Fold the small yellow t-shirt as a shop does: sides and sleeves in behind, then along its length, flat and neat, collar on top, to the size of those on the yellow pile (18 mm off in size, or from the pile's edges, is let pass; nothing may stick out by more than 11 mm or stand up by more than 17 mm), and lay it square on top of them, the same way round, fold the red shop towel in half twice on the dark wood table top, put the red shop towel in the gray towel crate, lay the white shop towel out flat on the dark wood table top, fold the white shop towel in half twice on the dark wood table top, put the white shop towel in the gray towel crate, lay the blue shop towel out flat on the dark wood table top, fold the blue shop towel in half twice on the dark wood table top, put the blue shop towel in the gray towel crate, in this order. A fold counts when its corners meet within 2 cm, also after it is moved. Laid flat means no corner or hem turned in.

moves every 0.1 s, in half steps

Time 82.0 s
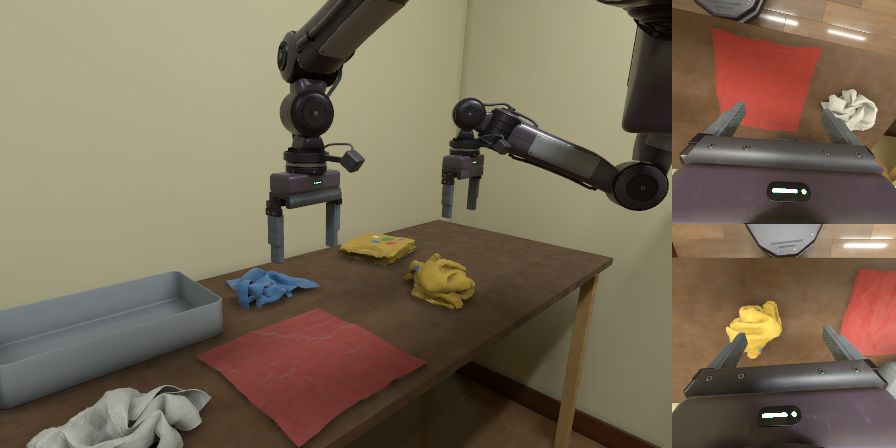C514 R570556496500600500435500424110e651534472 L489557419500600500435500424110e526459361

R504498501 L504498501
B503498499
B511494496
R502500502 B522489492
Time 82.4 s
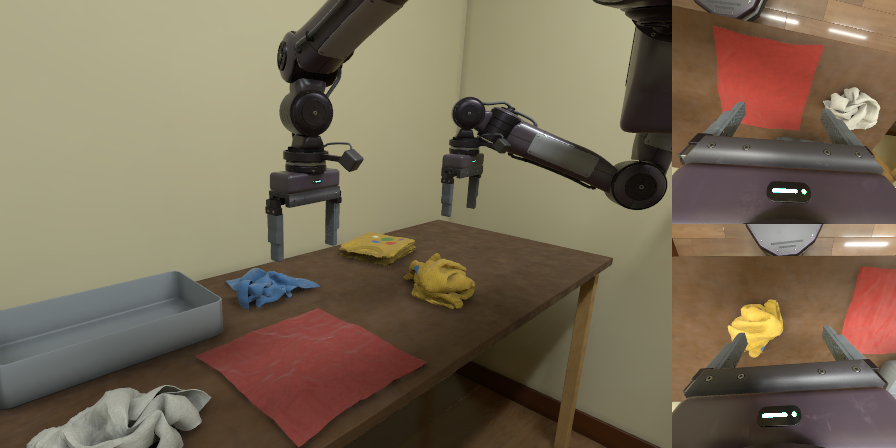C514 R570555499500600501434501425110e651534474 L488556422500600501434500425110e525459364

B531484489
B538480487
B542479485
B542479485
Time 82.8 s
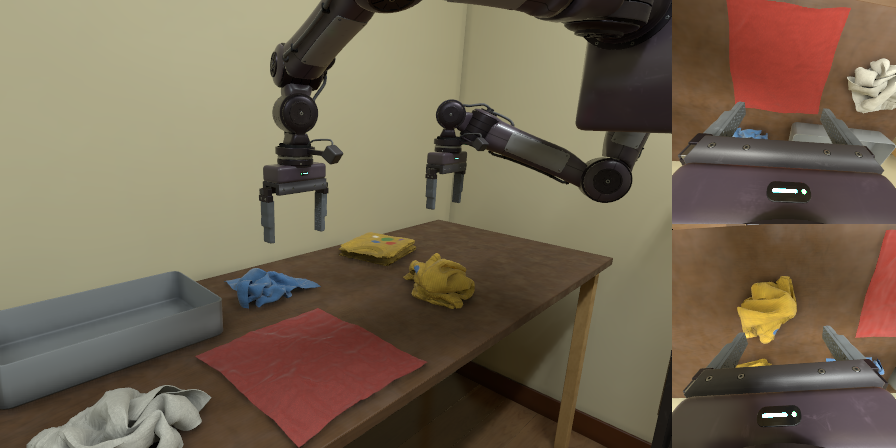C514 R566556522500600500431500428110e646534490 L481557449500600500431500428110e516459386

B538480487
B530484490
B522489492
B511494495
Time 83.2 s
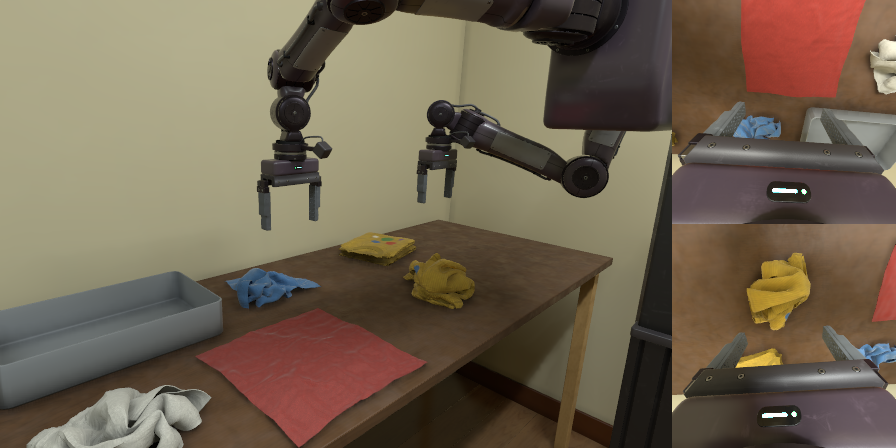C514 R564556537500600500429500430110e643534505 L477557466500600500429500430110e510459403

hold
hold
hold
hold
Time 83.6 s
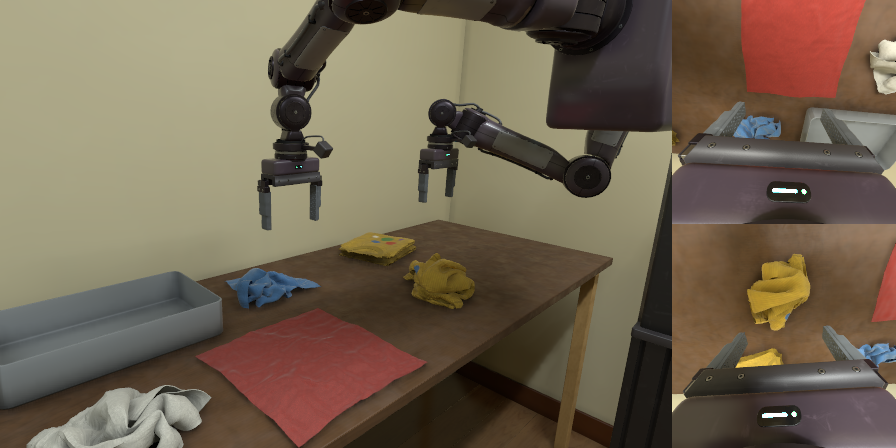C514 R565555535500600500429500430110e643534505 L478556464500600500429500430110e510459404

hold
hold
hold
hold
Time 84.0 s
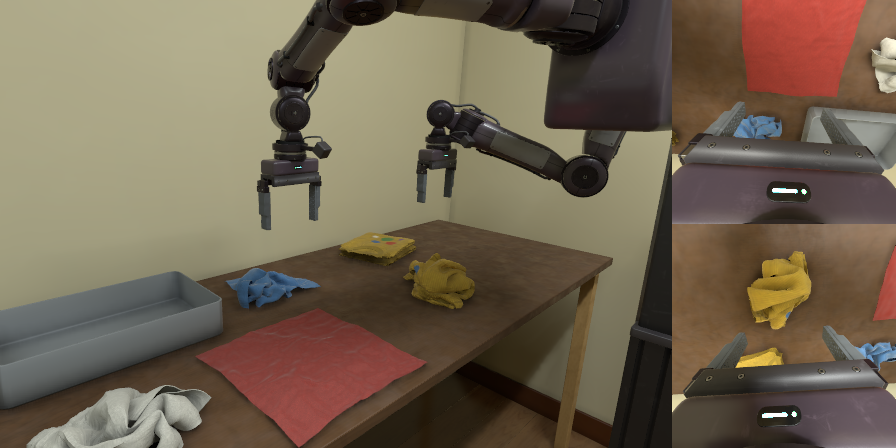C514 R564556537500600500429500430110e643534506 L477557466500600500429500430110e509459405

hold
hold
R502502500 L504502501
R502514502e495512503 L504512503e498516508
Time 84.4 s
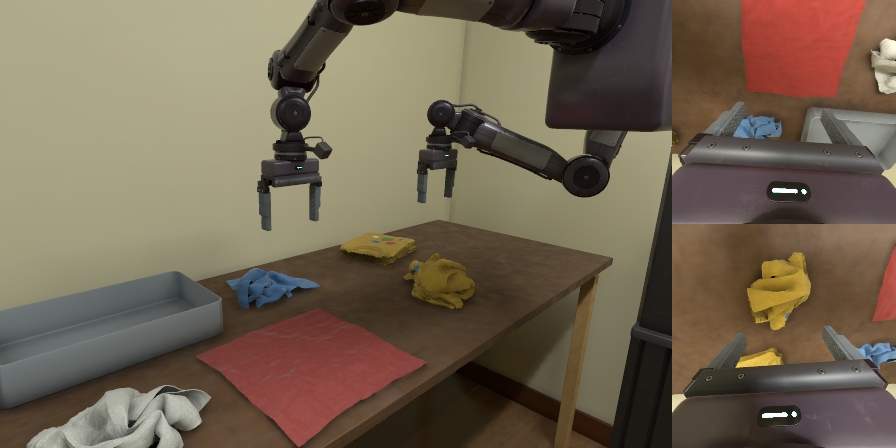C514 R564556536500600500429500430110e643534506 L477557466500600500429500430110e509459405

R504528503e495530503 L502528502e499532506
R504542501e496540501 L502540500e499542506
R502550498e498542502 L504548499e498544508
R502548498e498542502 L504548499e498546508
